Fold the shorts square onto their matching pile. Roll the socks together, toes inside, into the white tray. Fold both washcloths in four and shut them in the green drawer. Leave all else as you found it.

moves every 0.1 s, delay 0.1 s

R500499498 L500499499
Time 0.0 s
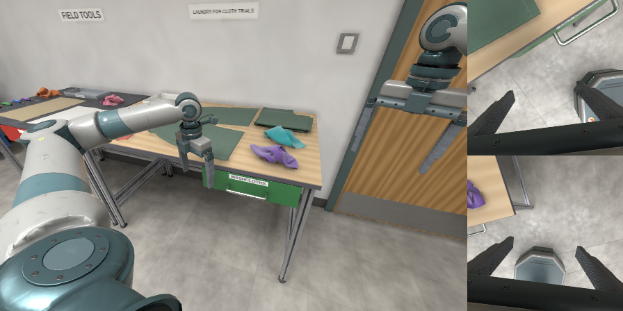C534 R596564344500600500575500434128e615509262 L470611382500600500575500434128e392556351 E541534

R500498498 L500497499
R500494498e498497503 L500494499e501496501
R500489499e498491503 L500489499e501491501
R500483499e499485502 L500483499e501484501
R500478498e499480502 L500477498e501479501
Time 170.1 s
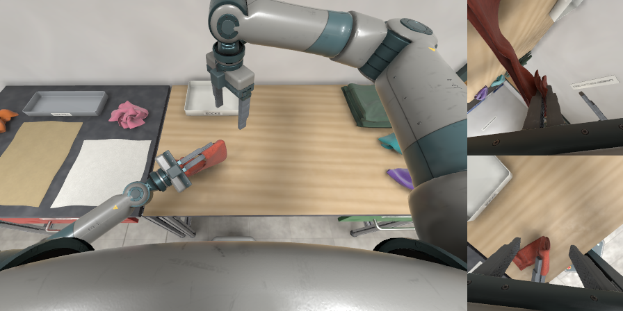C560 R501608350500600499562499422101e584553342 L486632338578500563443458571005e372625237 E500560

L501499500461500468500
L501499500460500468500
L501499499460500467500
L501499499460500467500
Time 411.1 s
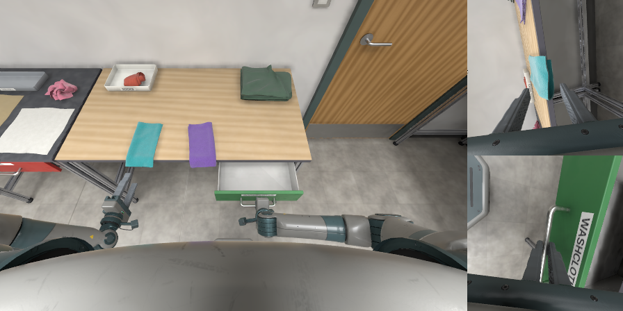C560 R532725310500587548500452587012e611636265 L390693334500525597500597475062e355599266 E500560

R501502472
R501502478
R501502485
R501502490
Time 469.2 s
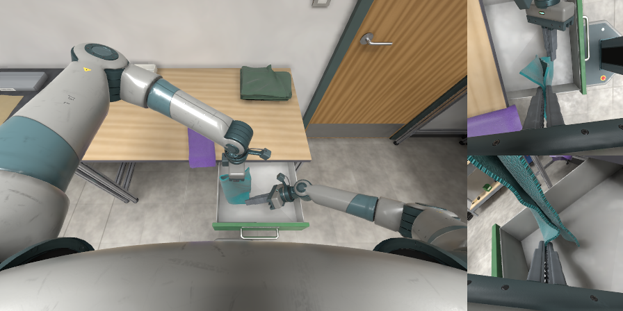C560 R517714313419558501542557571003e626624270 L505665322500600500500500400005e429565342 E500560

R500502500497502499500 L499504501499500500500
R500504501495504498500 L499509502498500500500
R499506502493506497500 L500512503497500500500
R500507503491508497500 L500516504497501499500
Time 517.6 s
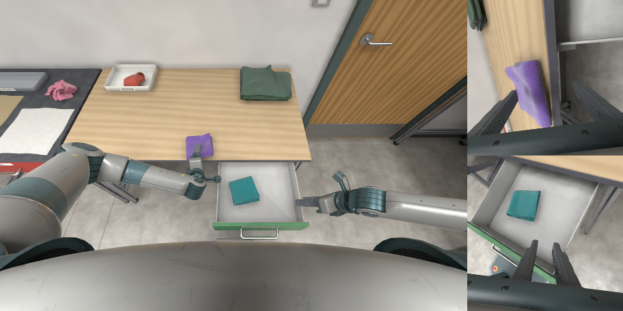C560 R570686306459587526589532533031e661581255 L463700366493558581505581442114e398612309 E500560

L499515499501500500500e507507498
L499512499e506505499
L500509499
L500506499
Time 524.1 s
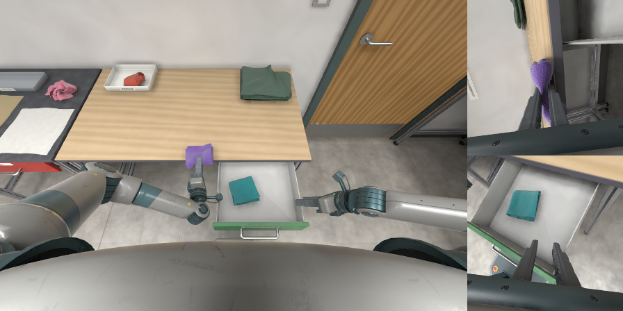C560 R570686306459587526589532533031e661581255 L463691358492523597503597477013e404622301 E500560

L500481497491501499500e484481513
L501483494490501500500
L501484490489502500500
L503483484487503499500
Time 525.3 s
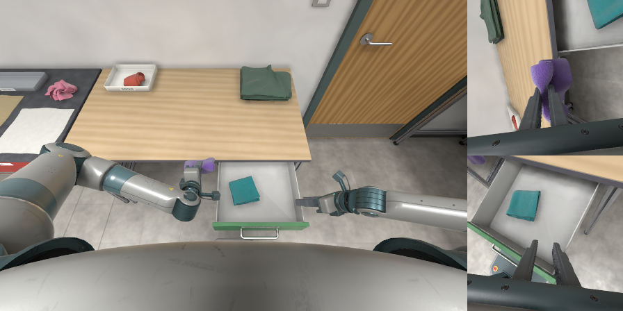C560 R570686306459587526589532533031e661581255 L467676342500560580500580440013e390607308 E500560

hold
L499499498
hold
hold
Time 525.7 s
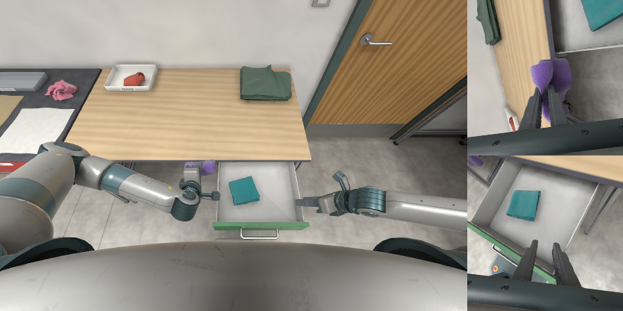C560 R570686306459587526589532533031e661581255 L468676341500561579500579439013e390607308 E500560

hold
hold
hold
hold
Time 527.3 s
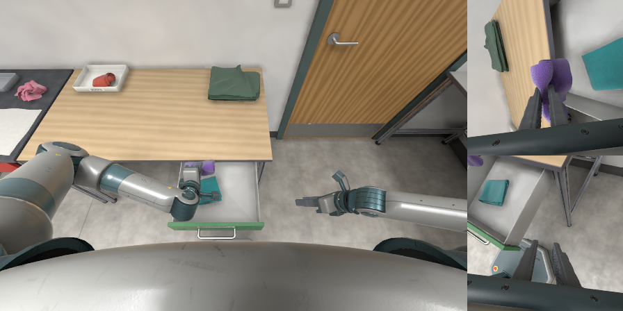C560 R569686306458587526589532533031e659581256 L466676341500561579500579439013e387607308 E500560

hold
hold
hold
hold
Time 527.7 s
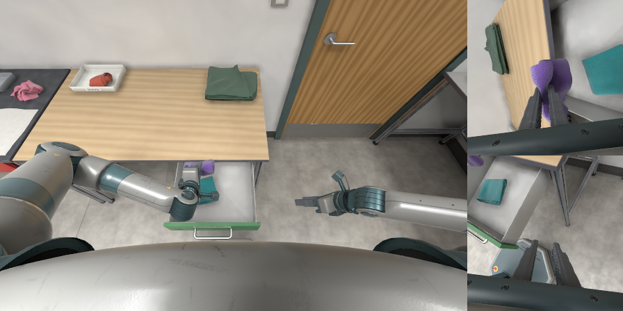C560 R570686306459587526589532533031e662581256 L467676341501562579500579438013e390606308 E500560

hold
hold
hold
hold
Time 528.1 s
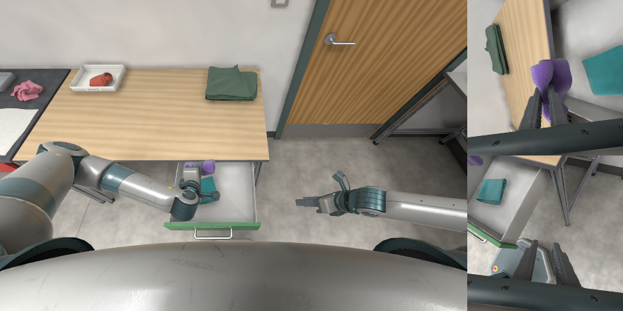C560 R570686306459587526589532533031e661581255 L467676341500561579500579439013e389607308 E500560

hold
hold
hold
L500499499
L502499499
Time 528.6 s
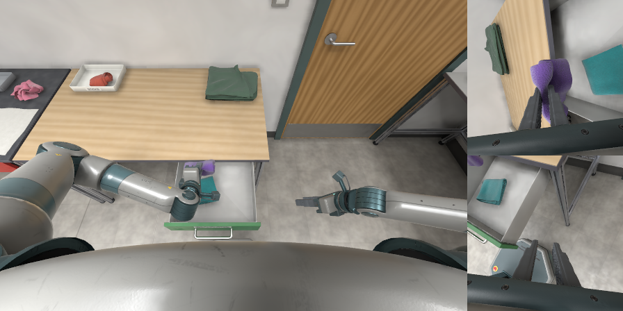C560 R570686306459587526589532533031e661581255 L468676341500561579500579439013e390607308 E500560

L505500499
L510501498
L518502497
L526504496
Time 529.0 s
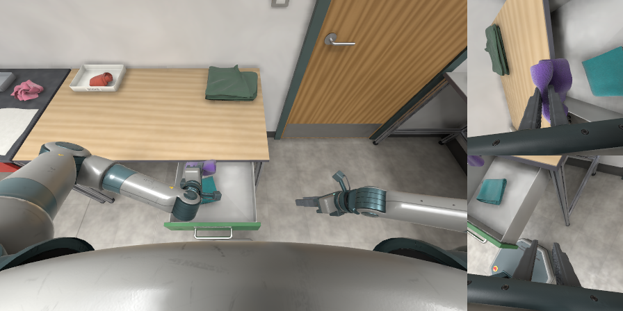C560 R570686306459587526589532533031e661581255 L470676341500562579500579438013e393609308 E500560

L533505496e533516507
L538506495e538517507
L542507495e542517506
L542509495e543517504
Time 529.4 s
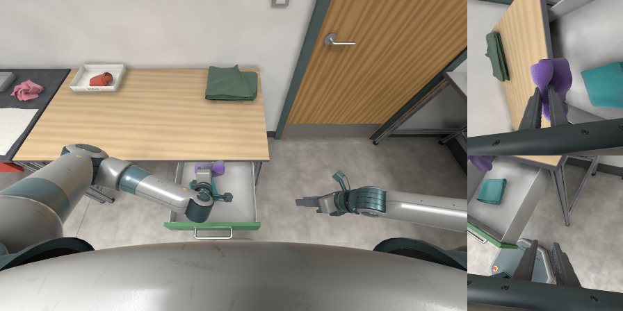C560 R570686306459587526589532533031e661581255 L481678340500561579500579439013e405614310 E500560

L542510495e543516502
L540510495e540515501
R499499499 L537510495e537513499
L531511496e531511498
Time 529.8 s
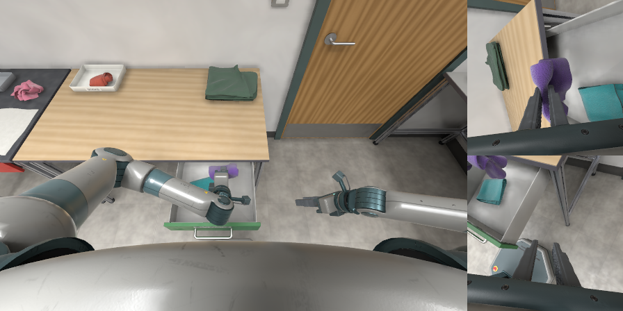C560 R570686306459587526589532533031e661581255 L497682339500561579500579439013e419620310 E500560

L524512496e524509497
L516513497e517508497
L510515498e512506496
L505518499e508506495
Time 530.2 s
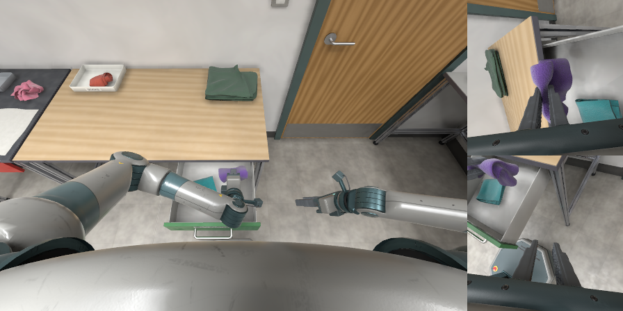C560 R570686306459587526589532533031e661581256 L504686338500561579500579439013e426623309 E500560

L503522500500501500500e507507493
L502526500e508509492
L502528501501500500500e508509491
L502528501501500500500e509509491
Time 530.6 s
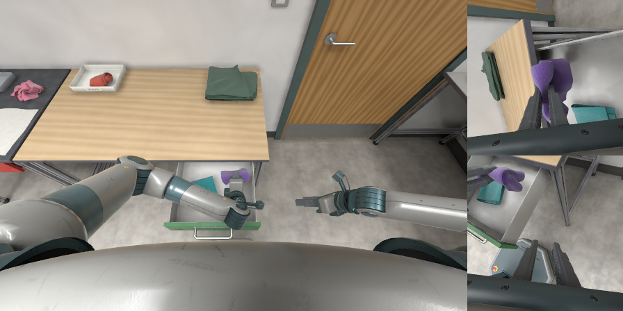C560 R570686306459587526589532533031e661581256 L505694338500561579500579439013e428626306 E500560

L501527501502500500500e509509491
L501524502e509508492
L500520502502501499500e507506493
L500515504e506504495
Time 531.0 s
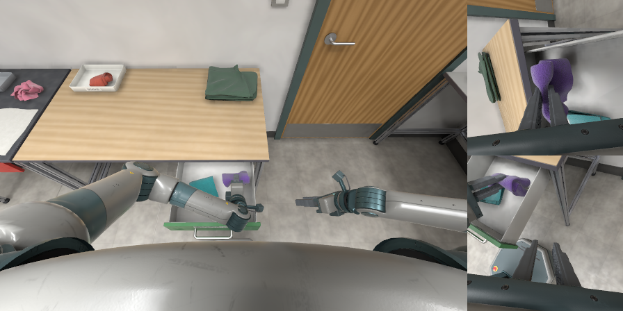C560 R570686306459587526589532533031e661581256 L506703339500559581500581441013e431629303 E500560

L499511506502500500500e505503497
L499507509502500500500e506502500
L499505513502500500500e505500501
L500504516503500500500e505499502
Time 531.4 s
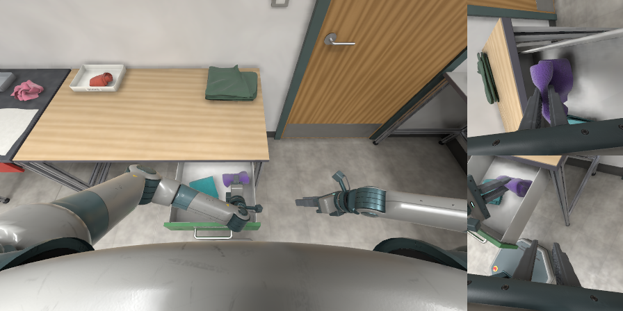C560 R570686306459587526589532533031e661581256 L506708342500556583500583444013e433630302 E500560

L499503518503500500500e506498503
L499503518503500500500e506498503
L499502518503501500500e505498503
L499502516503500500500e505499502
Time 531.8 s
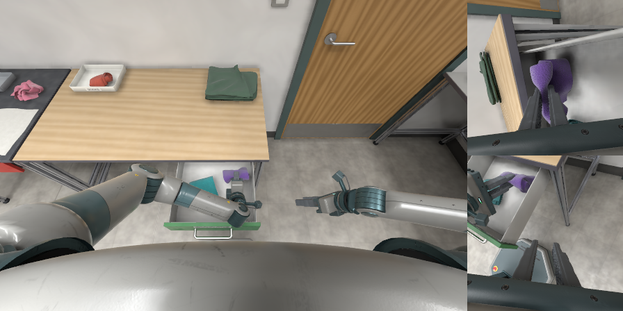C560 R570686306459587526589532533031e661581256 L506709348500554584500584446013e434629303 E500560

L499502512503500500500e505501501
L499503507503500500500e505502499
L499503501e504502499
L499504497500500500500
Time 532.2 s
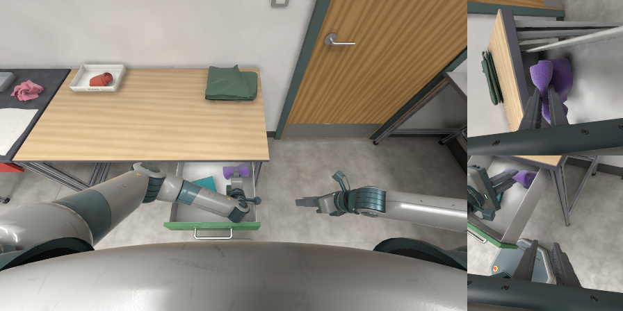C560 R570686306459587526589532533031e661581255 L506710352500551586500586449013e435629303 E500560

L500504493
L500504491499500500500
L500504490499500500500
L499504490498501500500
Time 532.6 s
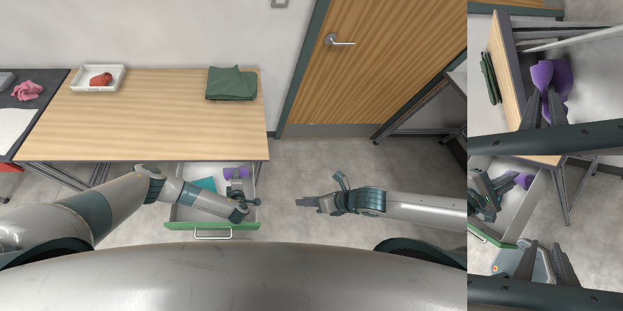C560 R570686306459587526589532533031e661581255 L506712350500552585500585448013e436630302 E500560

L499505489497501500500
L499505488496500500500
L499505487495500500500
L499505487494500500500
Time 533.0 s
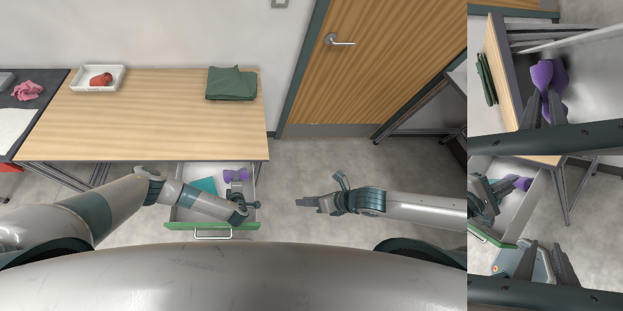C560 R570686306459587526589532533031e661581255 L506714347500555583500583445013e435631301 E500560

L499505486493500500500
L500504487492500500500
L499504487492500500500
L499503490493500500500
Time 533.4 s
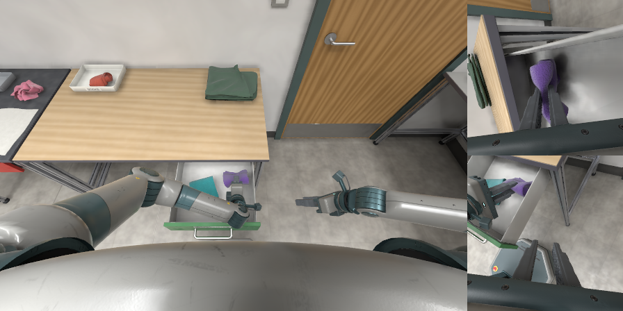C560 R570686306459587526589532533031e661581256 L506715342500561579500579439013e434631301 E500560

L499503492495500500500
L499501495
L499500496498500500500
hold
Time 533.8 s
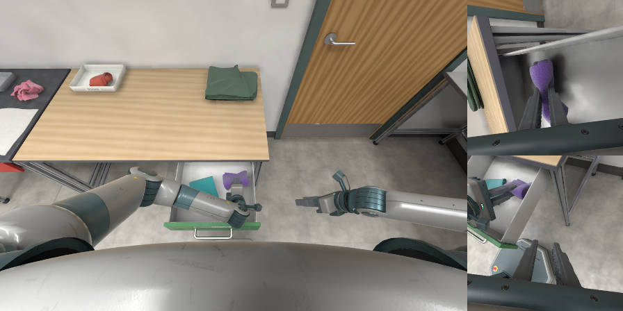C560 R570686306459587526589532533031e661581256 L506717340500565576500576435013e433631301 E500560

hold
hold
L500501498498500499500e502497503
L500503496496500499500
L500506493494500500500
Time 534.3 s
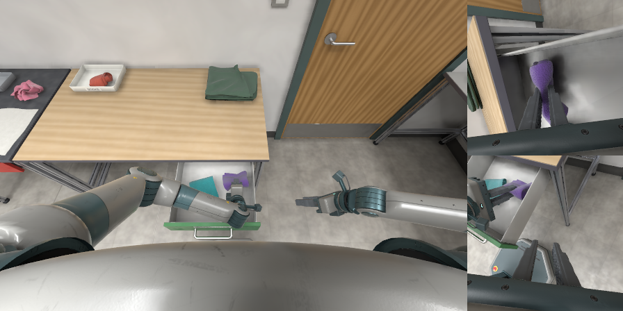C560 R570686306459587526589532533031e661581256 L506717340500567575500575433013e433631301 E500560

L499509491492500500500
L499510490492500500500
L499510490491500500500
L500510490491500500500
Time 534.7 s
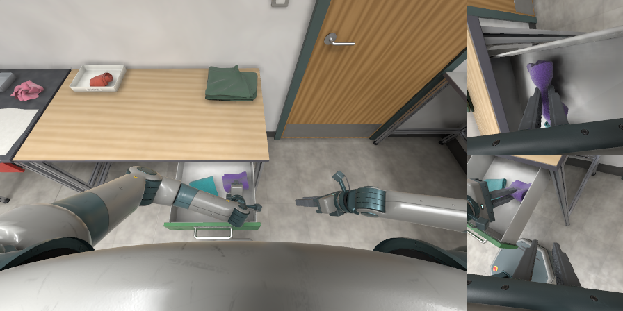C560 R570686306459587526589532533031e661581256 L506720337500572570500570428013e432631301 E500560

L500510491491500500500
L499510492492500500500
L499510492492500499500
L499509492492500499500
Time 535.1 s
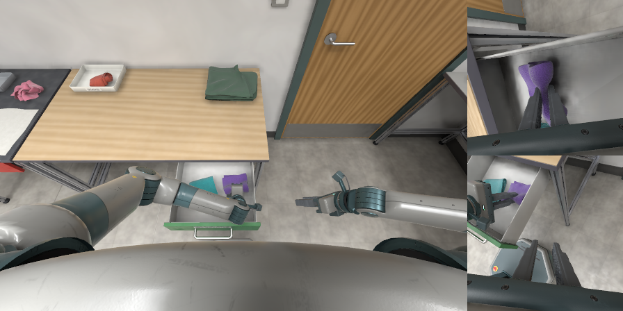C560 R570686306459587526589532533031e661581256 L506724334500578563500563422013e432630301 E500560

L499509493493500500500
L499507495494500500500
L499505496
L499503497
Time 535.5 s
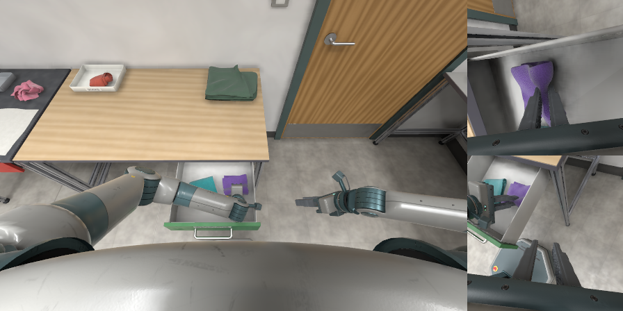C560 R570686306459587526589532533031e661581256 L506727333500582557500557418013e432630301 E500560

hold
L499502498498501500500
hold
L499501498
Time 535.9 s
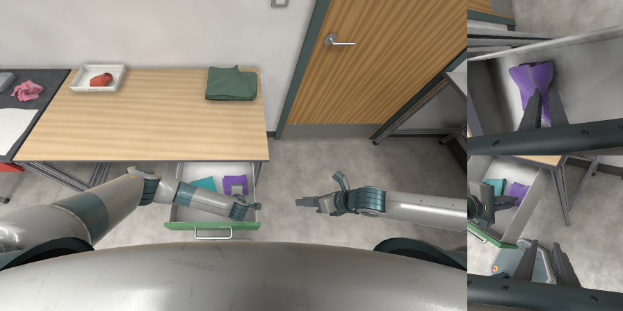C560 R570686306459587526589532533031e661581256 L506727333500583556500556417013e432630302 E500560

hold
L499500499499500500510
L499500500499500500504
L499498502500500500505
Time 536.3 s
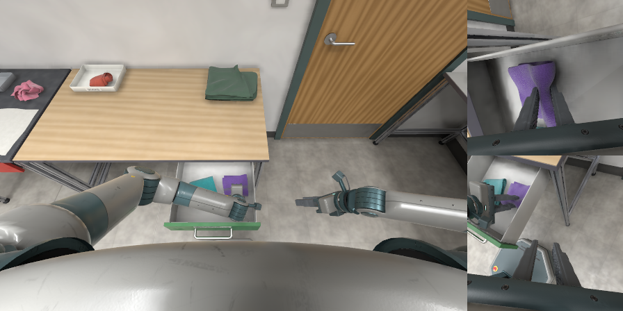C560 R570686306459587526589532533031e661581256 L506727332500583556500556417019e432630301 E500560

L499496504e501496506
L499495506500500500523
L499494507
L500494508501500500536
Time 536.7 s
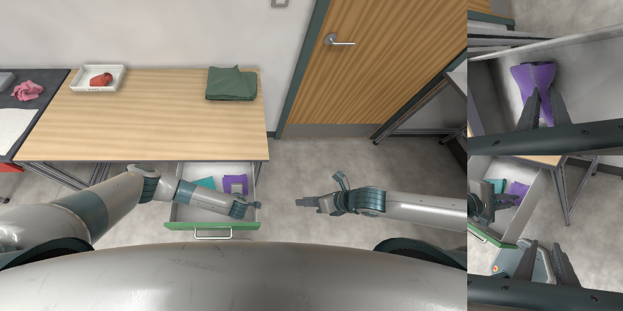C560 R570686306459587526589532533031e661581256 L506726335500583556500556417033e432629303 E500560

L499494507
L499494506501500500513
L499495504
L499496502500500500504
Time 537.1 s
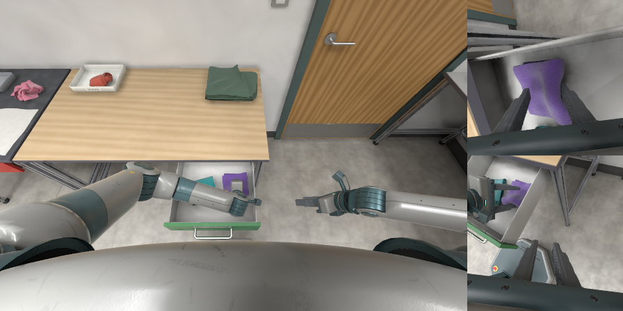C560 R570686306459587526589532533031e661581256 L506724337500582557499557418062e431628304 E500560

hold
L499498498499500500503
L500499495498500499500
L500499493496500499503
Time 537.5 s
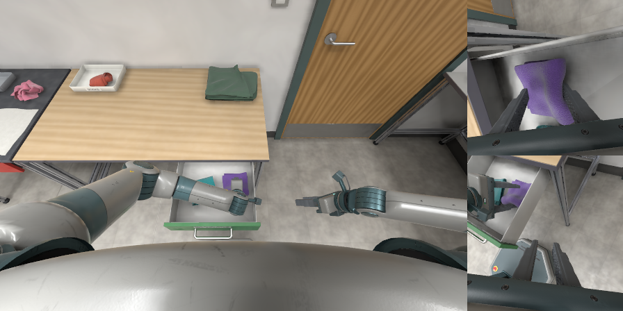C560 R570686306459587526589532533031e661581255 L506724336500583556500556417069e431628305 E500560

L500499492495500500500
L499498492495500500500
L499498491495500500500
L499499490495500500504
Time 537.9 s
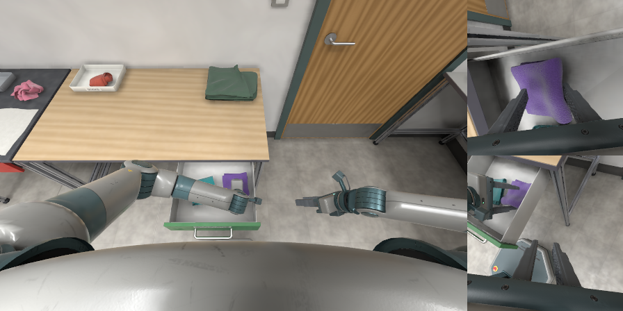C560 R570686306459587526589532533031e661581255 L506724333500586550500550414076e430627305 E500560

L500499490495500500500
L500499490495500500500
L499498491495500500500
L499497492495500500500
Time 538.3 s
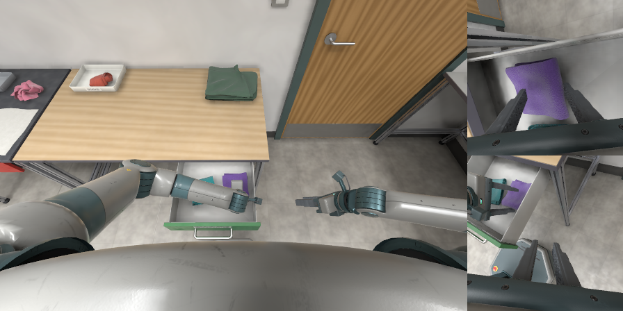C560 R570686306459587526589532533031e661581255 L506723330500589546500546411076e429627306 E500560

L499495493496500500500
L499491493496500500500
L499486492496500500500e496493508
L499481492496500500500e495491510
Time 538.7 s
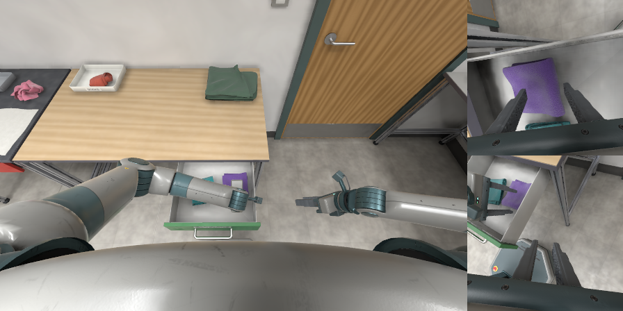C560 R570686306459587526589532533031e661581255 L506721328500591541500541409076e428625307 E500560

L498477492496500500500e494490510
L498475493497500500500e493490509
L498474494497500500500e494490509
L498476493497500500500e495491508
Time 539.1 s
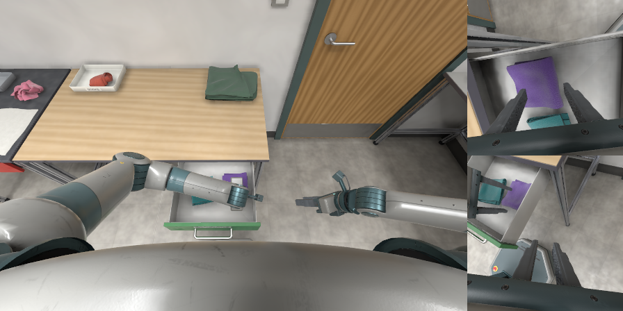C560 R570686306459587526589532533031e661581255 L506713326500593537499537407076e426622310 E500560

L498477495497500500500e496491508
L498481495e497493507
L499486496
L499491497499499500500
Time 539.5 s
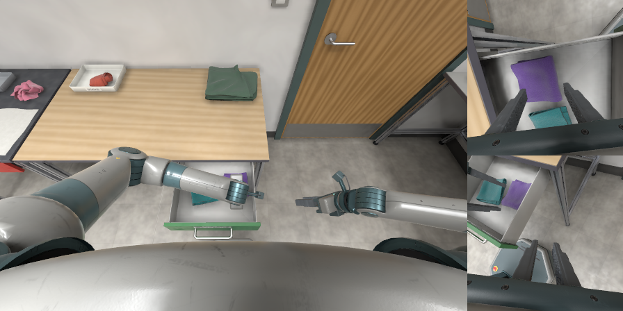C560 R570686306459587526589532533031e661581255 L505706324500594535499535406076e424619312 E500560

hold
hold
hold
L497496497500500500497
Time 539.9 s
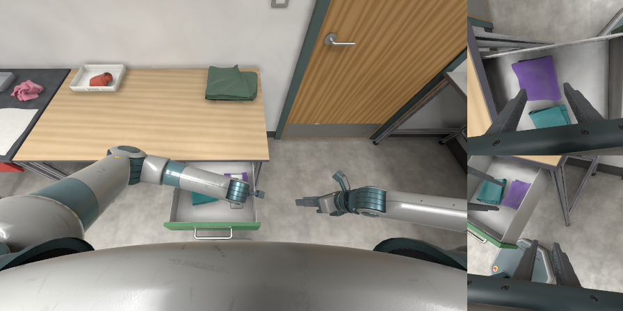C560 R570686306459587526589532533031e661581255 L505705324500594534500534406076e424619313 E500560

L496492494500500500491
L493486489
L491480485501500500492
L488476480
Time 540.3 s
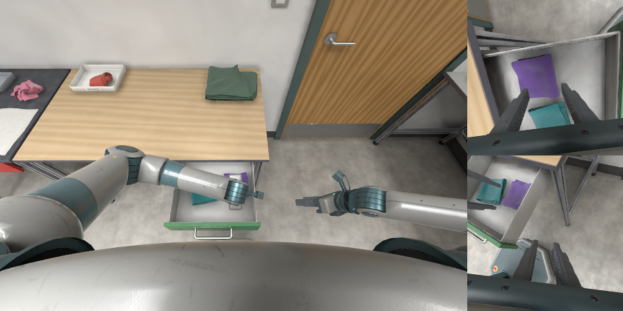C560 R570686306459587526589532533031e661581255 L503701321500594534500534406059e422619313 E500560

L485474477502501500492
L484474474
L483476472502500500494
L484480472
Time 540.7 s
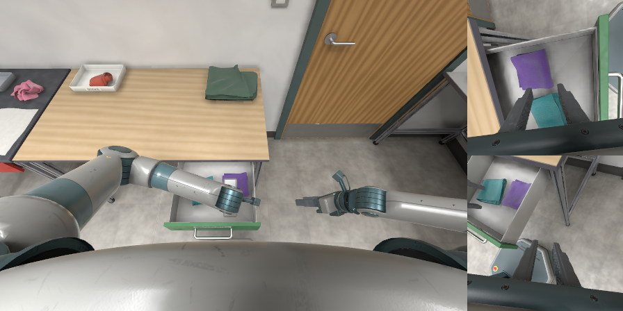C560 R570686306459587526589532533031e661581255 L499693313501593536500536407045e417618312 E500560

L484486471502500500497e493503494
L485492470
L485497469502500501496
L484500466
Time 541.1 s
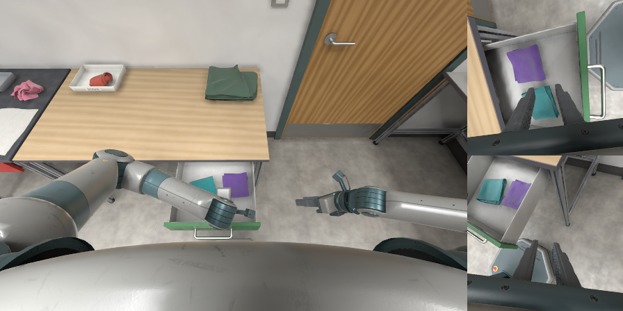C560 R570686306459587526589532533031e661581255 L494689303501592538500538408038e414620309 E500560

L484502463502499500497
L483503459502500500500
L483504458502500500500
L483505459502500500500e496515479
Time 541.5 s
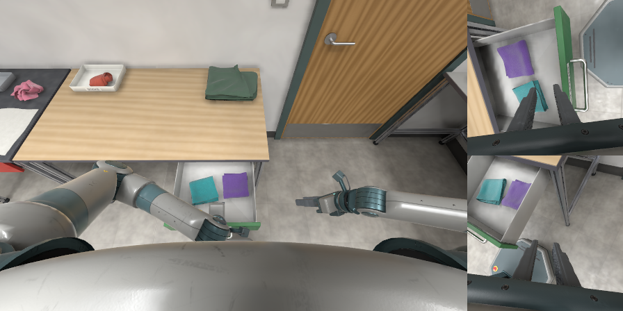C560 R570686306459587526589532533031e661581256 L487690289501591540500540409035e412626301 E500560

L484506461502500500496e497514479
L485507465502500500500e498512480
L487507468502500500500
L489508475
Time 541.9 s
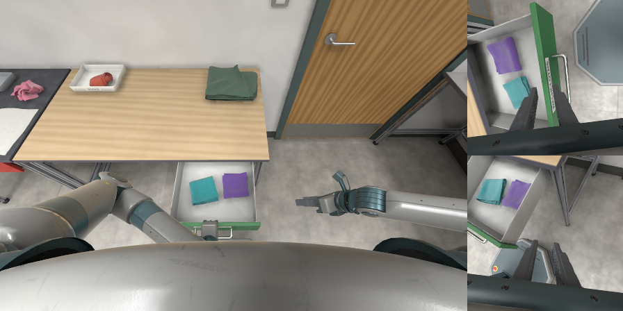C560 R570686306459587526589532533031e661581256 L483692278501591542500542409031e411630294 E500560

L491509482502500500500
L493513489e493507484
L494517494502500500500e490508480
L495523496502500500500e490507481
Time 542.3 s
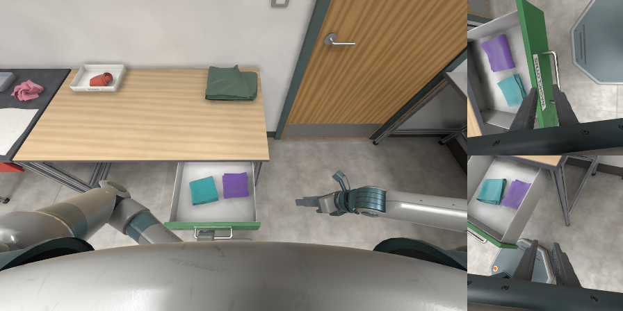C560 R570686306459587526589532533031e661581256 L481697274501590544500544410031e409633289 E500560

L496528497502500500500
L497531498502500500500
L497533498
L497532499501500500500
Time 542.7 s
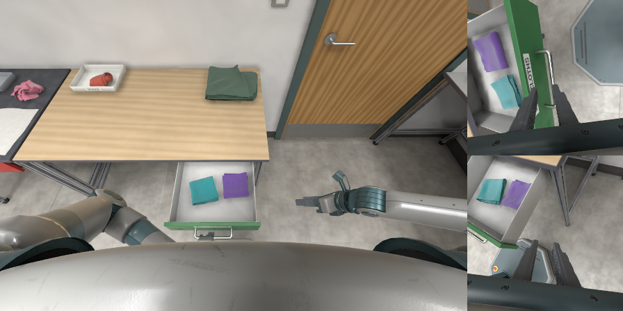C560 R570686306459587526589532533031e661581256 L480708273500589546500546411031e407635284 E500560

L498529499e502503495
L498525500e503502498
L499522502e503501500
L499521505e502500501
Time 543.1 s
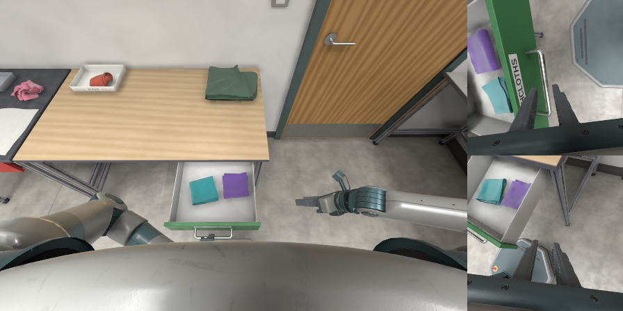C560 R570686306459587526589532533031e661581256 L479716274500588547500547412031e408636282 E500560

L500519508
L500517510
L500515510
L499511509
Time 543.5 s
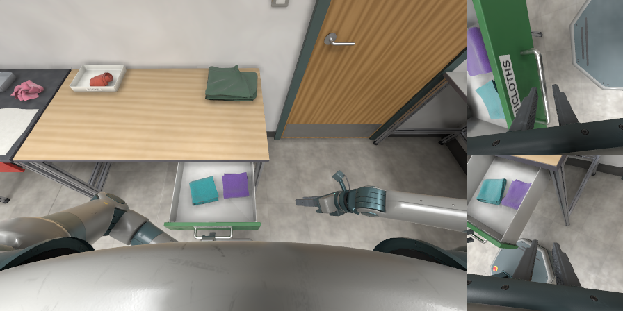C560 R570686306459587526589532533031e661581256 L480724277500588547500547412031e409636283 E500560

L499507506
L499504504
hold
hold
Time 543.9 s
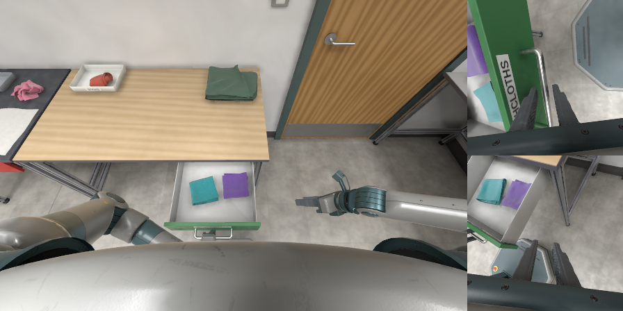C560 R570686306459587526589532533031e661581256 L480725279500588547500547412031e409636283 E500560

L499499499501500500491
hold
hold
L500500499
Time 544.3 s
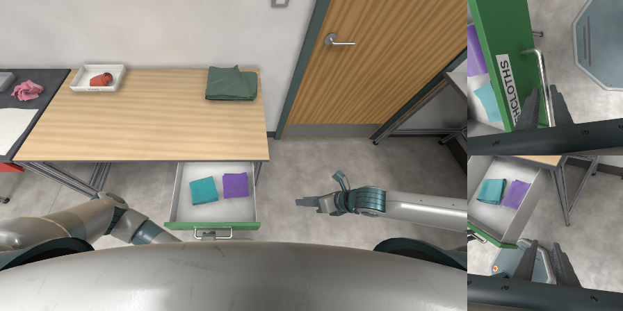C560 R570686306459587526589532533031e661581256 L479725279500588547500547412022e409636283 E500560

L500500499500500500487
hold
hold
L500499500500500500494
L500499500500500500494
L500499500500500500494
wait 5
L500499501
L500499503
L500499508
